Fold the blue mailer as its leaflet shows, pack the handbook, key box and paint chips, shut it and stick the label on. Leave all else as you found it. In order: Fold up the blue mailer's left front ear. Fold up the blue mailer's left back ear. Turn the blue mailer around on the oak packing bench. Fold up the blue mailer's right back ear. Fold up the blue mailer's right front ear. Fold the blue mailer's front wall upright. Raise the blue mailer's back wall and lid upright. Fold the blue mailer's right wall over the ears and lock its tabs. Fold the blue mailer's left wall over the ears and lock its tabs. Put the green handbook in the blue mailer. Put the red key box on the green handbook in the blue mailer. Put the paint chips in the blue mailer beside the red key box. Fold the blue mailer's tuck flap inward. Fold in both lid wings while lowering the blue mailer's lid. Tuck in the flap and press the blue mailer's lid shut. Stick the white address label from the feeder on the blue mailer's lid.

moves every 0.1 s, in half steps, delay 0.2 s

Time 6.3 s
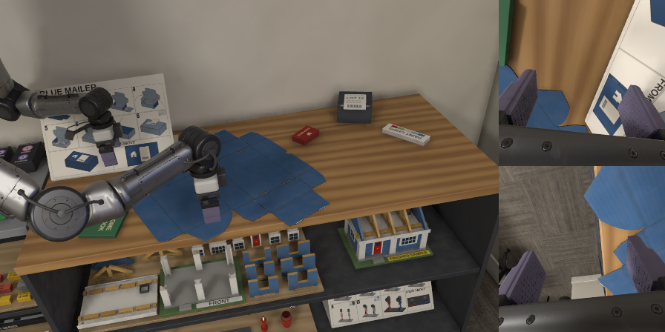C535 R461679456500600500485500599094e399630403 L377685534500600500485500599094e300642559

hold
R500494500 L500494500
R500482500e500482500 L500482500e500482500
R500464500e500464500 L500464500e500464500
R503450500e500454500 L500452500e500454500
R500450500e501456499 L500450500e501456501
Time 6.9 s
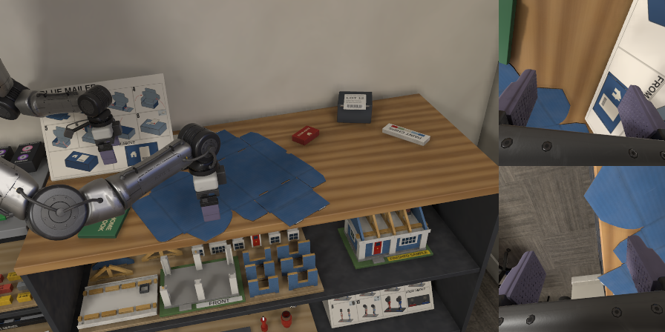C535 R460676456500600500485500599094e399629403 L377682534500600500485500599094e300641559

R500454500e501458499 L500454500e501458501
R500458500e500458500 L500456500e500458500
R500466500e499458501 L500466500e499458499
R500480500e499468501 L500480500e497468497
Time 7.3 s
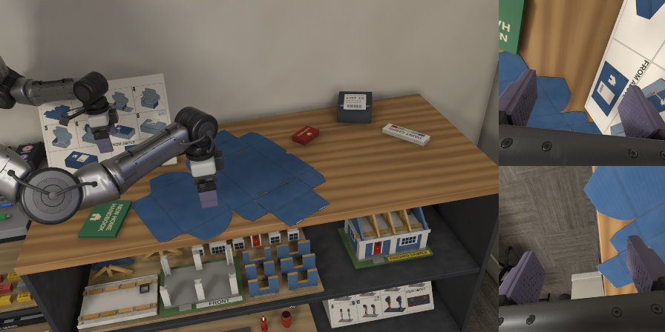C535 R461664456500600500485500599094e399618403 L377670534500600500485500599094e300629560

hold
hold
hold
hold
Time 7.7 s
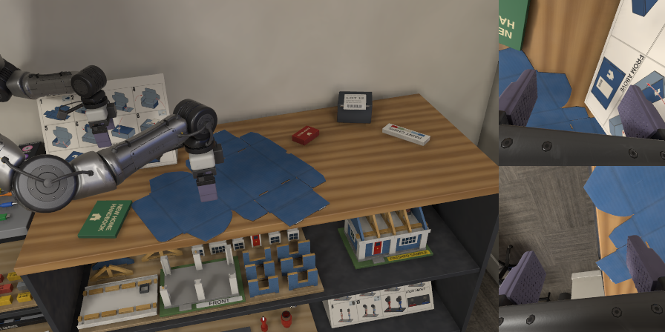C535 R461662456500600500485500599094e399613403 L377668534500600500485500599094e300625559

R470508471500472500460 L542524422500508500500
R437518442500444500460 L580546342500518500500
R416526411499430501460 L585550304499528499500
R410526417500424500460 L561538332500532500500
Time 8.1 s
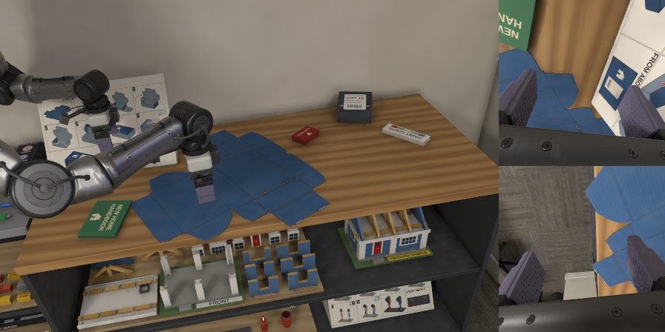C535 R456663453500600500472500596093e398614400 L383671525500600500488500599094e303627556

R405530425500420500460 L539532367500534500500
R406530415500420500460 L528528378500534500500
R409528415501422501460 L515524390500532500500
R409528418500422503460 L504520400499532499500
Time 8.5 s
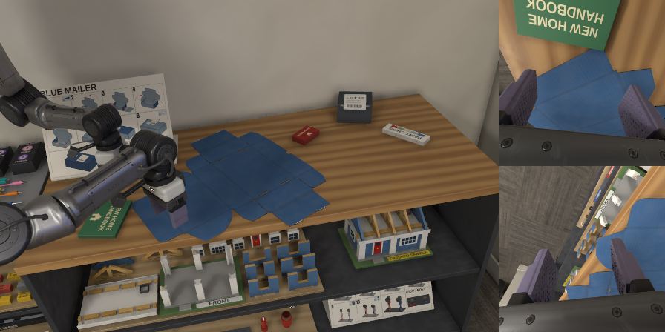C535 R438669435501600500425501566057e387618376 L395680491500600500511500599094e324635535

R409526418499422501460 L496516411499530499500
R410526417500422500465 L494512421500528500500
R410526417500422500500 L495508433500526500500
R410528417500422500500 L496504446500524500500
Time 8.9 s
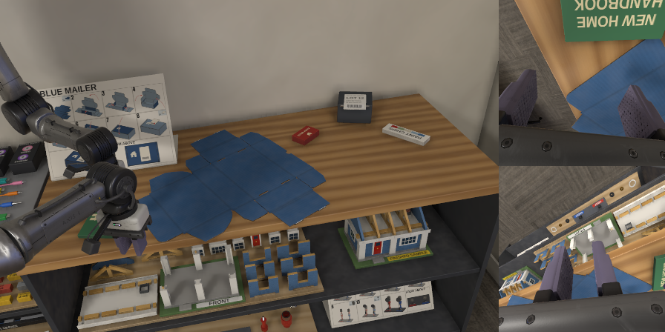C535 R416675415500600500400500508017e374609348 L396684468500600500536500593094e333635521

R409528418500422500500 L493504460500518500500
R410526420499422501500 L497502470499514499500
R415524421499426501500 L498502486
R423524430501432501500 L499500496499504501500
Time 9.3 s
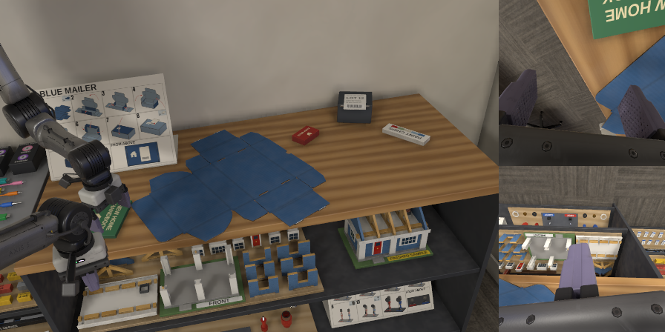C535 R400680400501600500409501458000e367600336 L395685459500600501548499588094e336635517

R441518446501448501500
R460512463500466500500 L500500500500500500500
R481506482500482500500
hold
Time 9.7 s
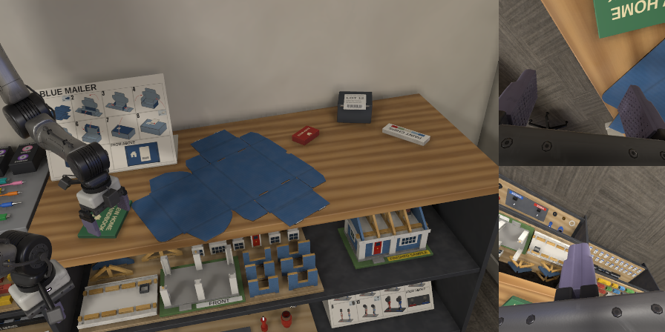C535 R385685386500600500436500424000e361590326 L394685458500600500551500586094e337635516

hold
hold
hold
hold
B501500502
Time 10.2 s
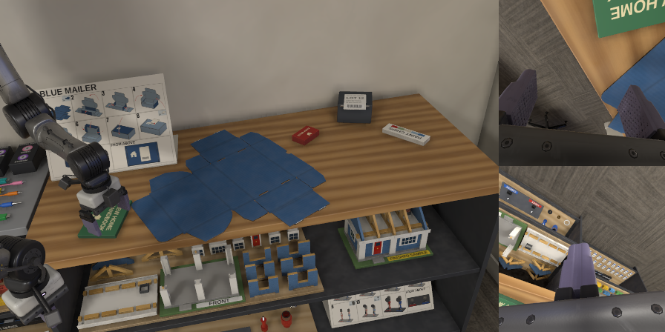C535 R383685385500600500440500420000e361588325 L395685458500600500550500586094e336635516

B506500508
B512500517
B519500527
B526499536
B533498544
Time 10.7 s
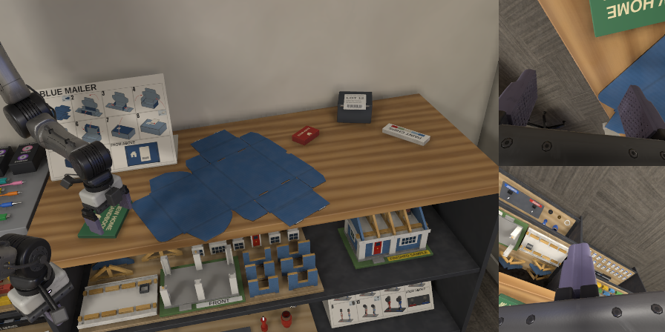C535 R387685386500600500441500419000e366588326 L396685460500600500548500588094e337635517

B539496552
B545494559
B550492565
B555489571
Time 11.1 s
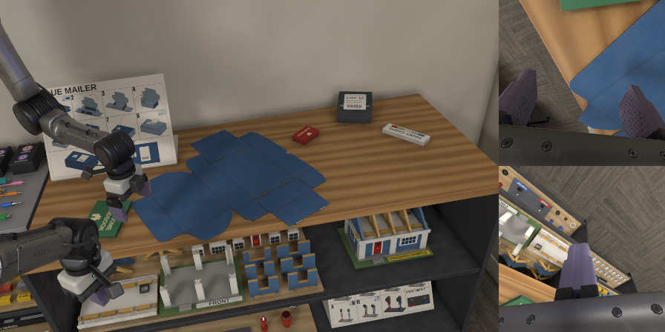C535 R409685397500600500452500412000e396588335 L409685472500600500537500593094e343635520

B559485576
B562480579
B563476581
B563472583
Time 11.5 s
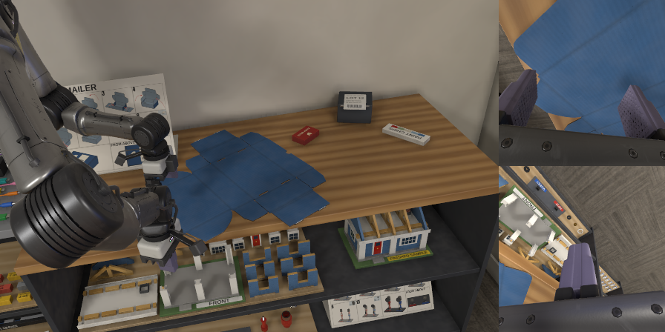C535 R444685418500600500471500404000e443588353 L429685490500600500517500599094e354635524

B561467585
B559464584
L500500497 B556462582
B551459580
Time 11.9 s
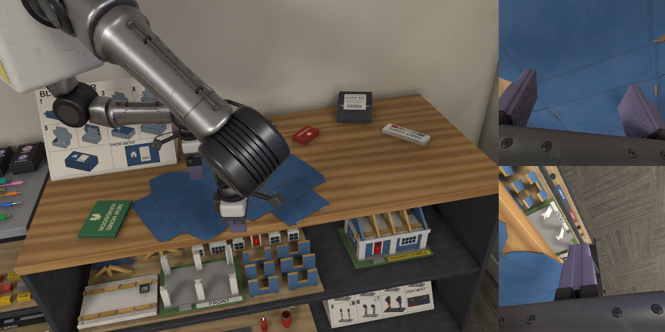C535 R482685445500600500495500400000e497588382 L449685512500600500493500600094e369635526

B545458576
B540460571
B534462566
B528464560
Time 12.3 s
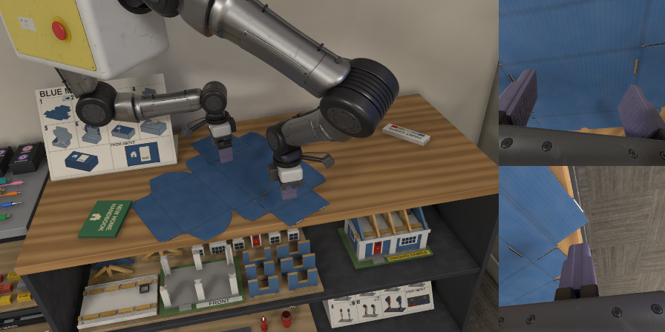C535 R516685474500600500521500402000e551588422 L467685531500600500467500594094e387635524

B523467553
B519472545
B514477537
B510482528
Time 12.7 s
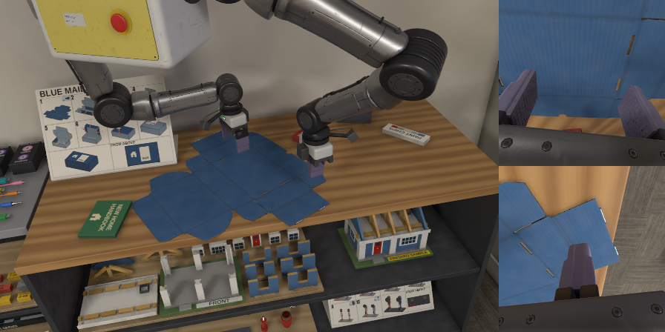C535 R533685494500600500538500407000e575588447 L475685541500600500451500587094e397635521

B506488519
B503494510
hold
hold
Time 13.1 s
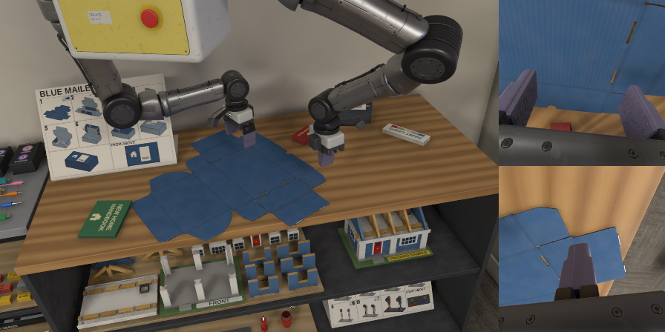C535 R539685503500600500544500410000e582588455 L478685545500600500445500584094e400635519

hold
hold
hold
R499522501 L497532500
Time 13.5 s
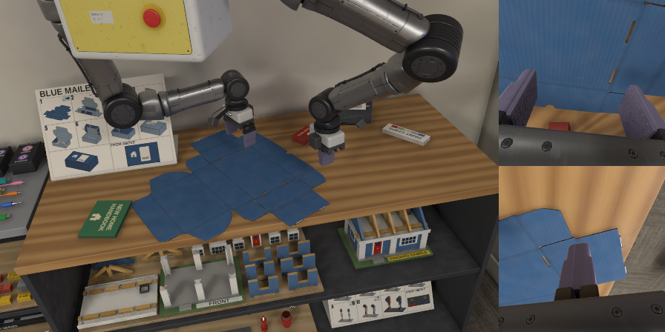C535 R539685503500600500545500410000e582588456 L478685545500600500445500583094e400635519

R497544506500498500500 L494566503500498500500
R494554505 L490586501
R497552506500498500500 L493584501500498500500
R498546504 L496572501500498500500
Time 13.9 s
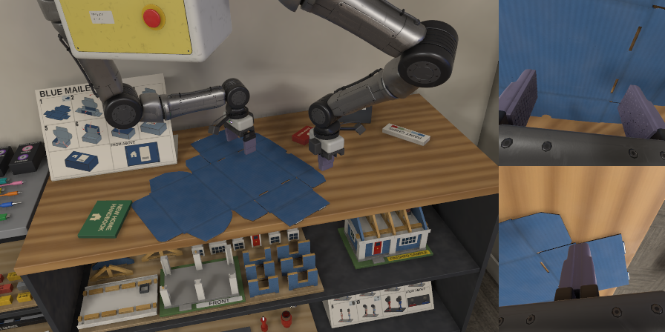C535 R538691504500600500545500411000e581591457 L477694546500600500444500583094e401635519

R498538504 L496558501
R498528504 L499538501
R500518503500498500500 L500520500
R501508501 L500514500
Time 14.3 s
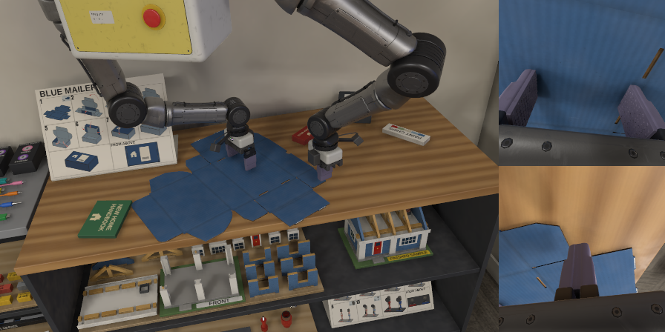C535 R538700505500600500546500411000e577598459 L476708546500600500443500582094e404634519

hold
hold
hold
hold
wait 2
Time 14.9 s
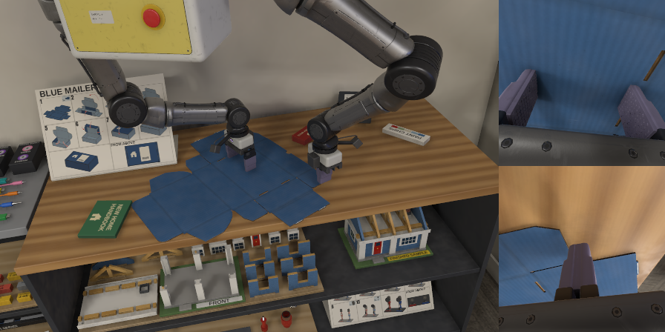C535 R538702505499600500547500412000e576599460 L476708546500600500443500582094e404634519

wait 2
R503518500
R503536500
R499538501
R497526503
R496512507
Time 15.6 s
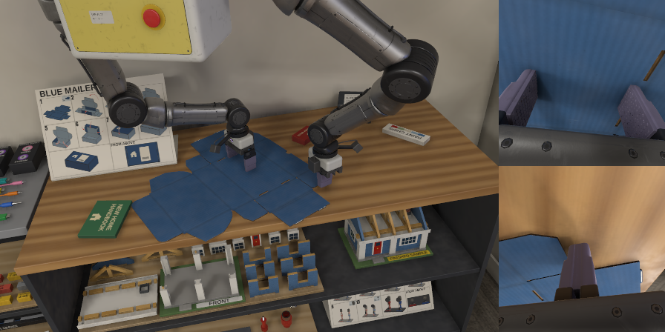C535 R538708505499600500547500411000e574602461 L476708546500600500443500582094e404634519

R494504511
R495502513
R492500515
R495498510
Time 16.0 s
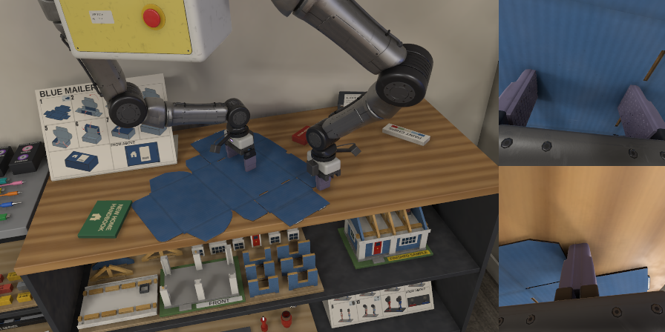C535 R537709506500600499546500411000e572604462 L476708546500600500443500582094e404634519

R496496507500500503500
R496492507494500514500
R496488507488500528500
R494484508485502536500
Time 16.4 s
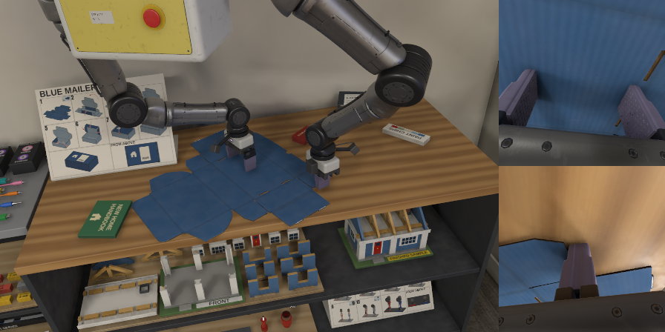C535 R537709507497600497547499412000e573604463 L476708546500600500443500582094e404634519

R493480510483500535500
R491478514488488522500 L500514500500500500500
R491476517497476508500
R491476514506474497500
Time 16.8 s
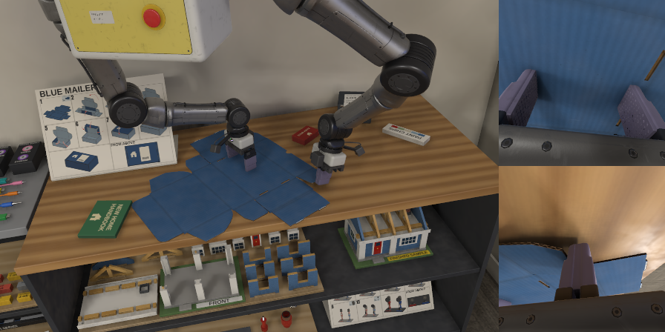C535 R536706508477596486548499412000e575601467 L476708546500600500443500582094e404634519

R494476511510480490500
R491472514513490482500
R484468521519498477500
R475468532522506479500
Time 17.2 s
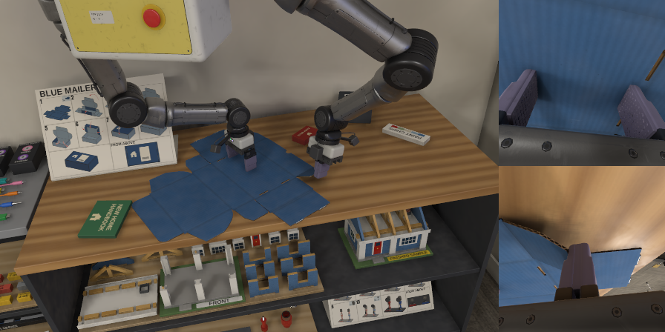C535 R535701510483598486561500421000e577599469 L476708546500600500443500582094e404634519

R468472542523510487500
R462480553520508495500
R460488557516506502500
R462502558514502506500
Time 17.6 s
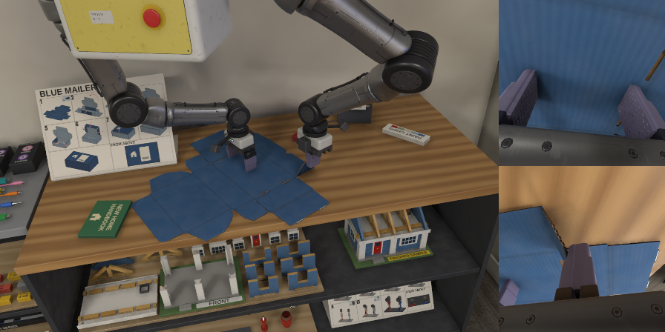C535 R530695517496600502558504419000e577599467 L476708546500600500443500582094e405634519

R465516553513500507500
R469528546511500506500
R473538539508500506500
R479544531
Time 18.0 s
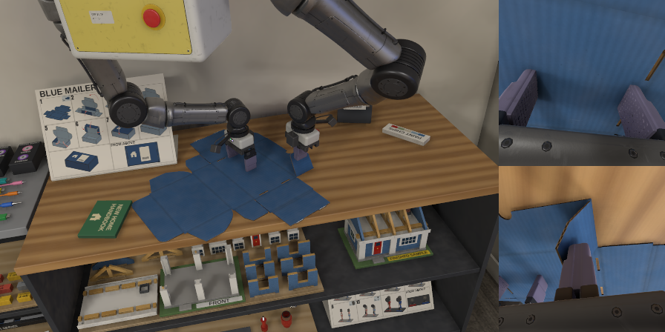C535 R521697530491599512556515419000e570606473 L476708546500600500443500582094e405634519

R487546521
R493538513
R497528506501500499500
R500514503
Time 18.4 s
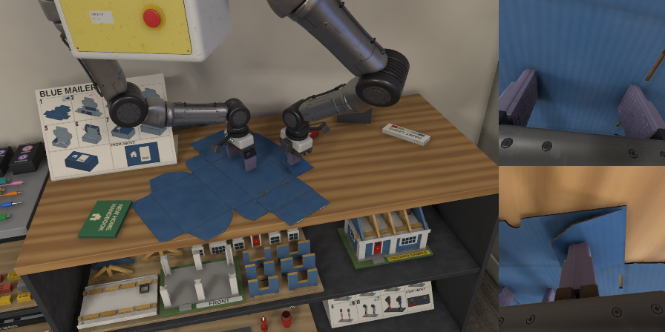C535 R518705535490599514556517419000e565611477 L476708546500600500443500582094e405634519

R503502497
R509476489497500497500
R518446475493500496500
R534432457487500493500
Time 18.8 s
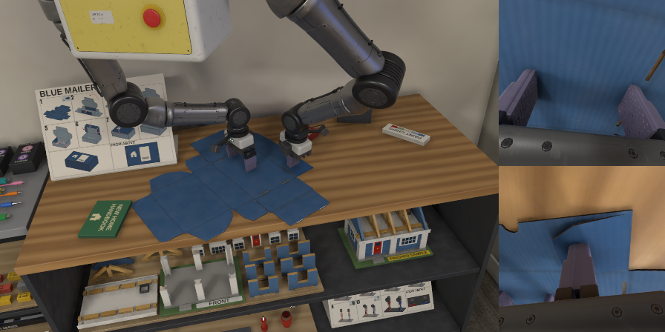C535 R517706535490598514556517419000e564613477 L476708546500600500443500582094e405634519

R539442439483500488500
R520468428489500491500
R494492423494502497500
R471506417497504500500
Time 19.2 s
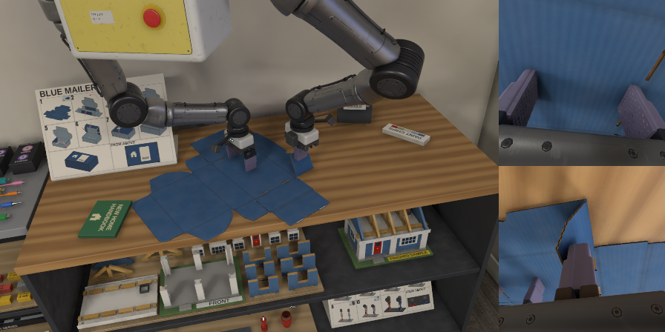C535 R524694523497600505557506418000e573604471 L476708546500600500443500582094e404634518

R460510417497504500500
R449512416496506498500
R446514419497506497500
R443514419499506499500
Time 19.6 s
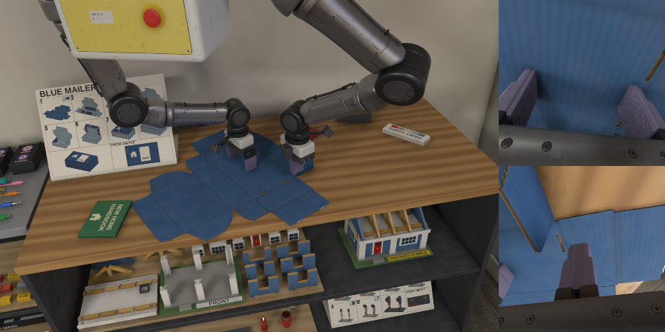C535 R517695508497600503555504416000e572604464 L476708546500600500443500582094e405634519

R444516421499506499500
R444516421497506500500
R446514422496506498500
R450512426497506497500
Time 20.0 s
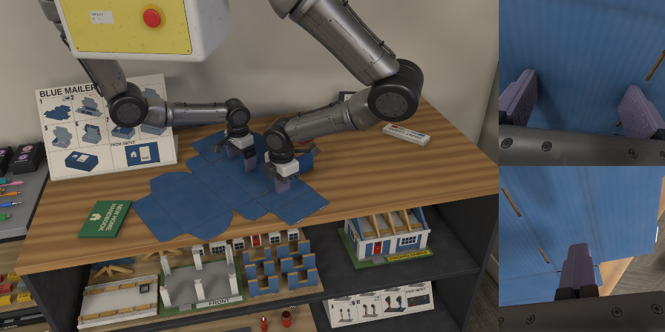C535 R505699491499600502551503414000e567609456 L476708546500600500443500582094e405634519

R452512435499506499500
R466510449
R478506468500502500500
R492502486
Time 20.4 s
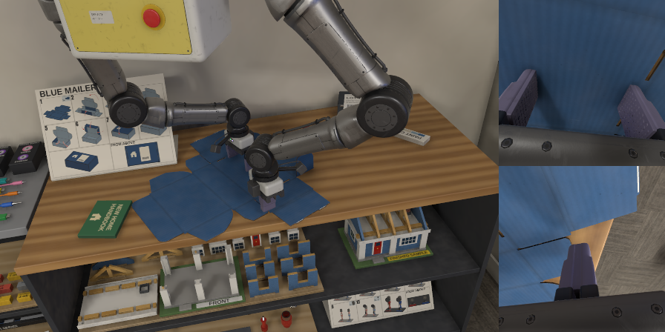C535 R494701475500600500547500412000e559614447 L476708546500600500443500582094e405634519

hold
hold
hold
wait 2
R501502501
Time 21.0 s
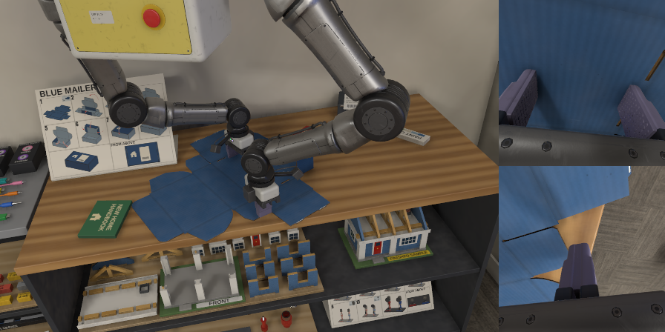C535 R493702473500600501547501412000e558614446 L476708546500600500443500582094e405634519

hold
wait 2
R500520503499500499500
R500538506
R500538506
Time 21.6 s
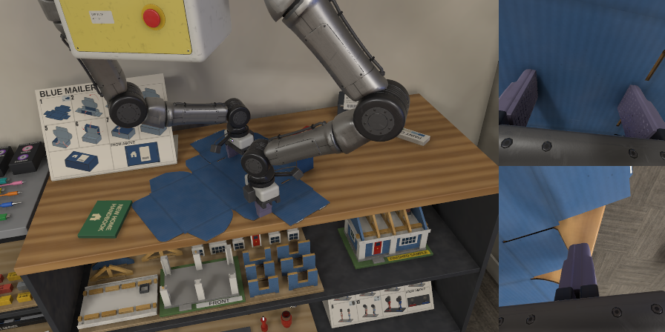C535 R493702473500600501547501412000e558614446 L476708546500600500443500582094e405634519

R501526504
R496514507
R493506510
R493504513
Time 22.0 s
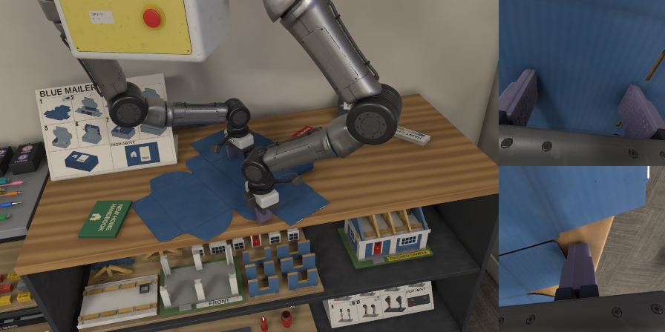C535 R492709474500600500547500412000e554617447 L476708546500600500443500582094e405634519

R491502514
R493500510
R496498507500500503500
R496492507495500515500
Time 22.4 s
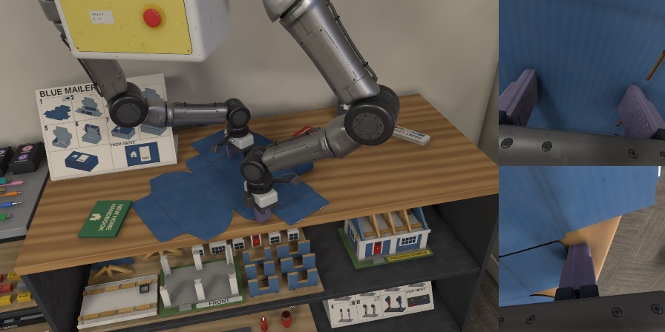C535 R491709476501600499547499412000e553618449 L476708546500600500443500582094e404634519

R496488507488500528500
R495484510483500535500
R494482511483498535500
R494478514489488524500
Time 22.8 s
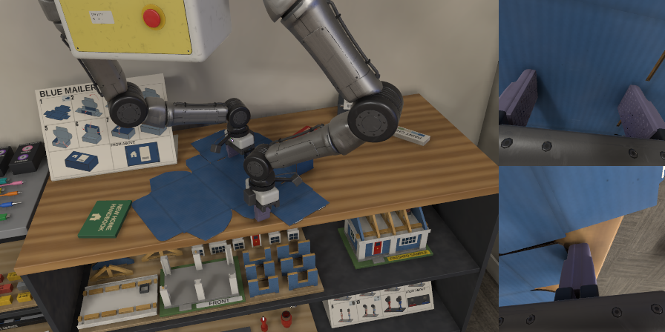C535 R491708476491599494547499412000e557616450 L476708546500600500443500582094e405634519

R494478517497478508500 L496514498
R495476515504476496500
R498476513510480488500
R494472517518490481500
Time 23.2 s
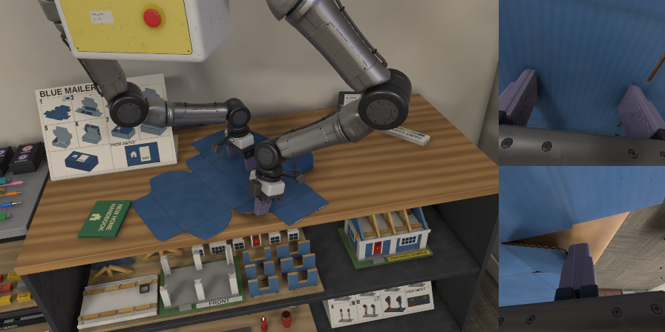C535 R490704477476596483555499417000e562613457 L476708546500600500443500582094e405634519

R485468525520500478500
R475468535522506479500
R468472542522508485500
R462480550519508493500
